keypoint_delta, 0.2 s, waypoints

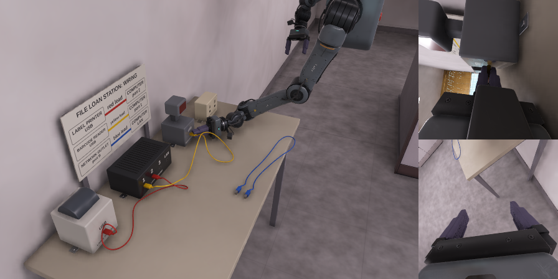R 472 700 1825, -21 79 -58, -73 27 62, 94. L -66 881 1296, -88 5 -46, 7 100 -2, 8. Base. Camera 1708, 0 58 82, 100 0 0

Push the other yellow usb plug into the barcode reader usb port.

R500500499 L502500499499516501497484502
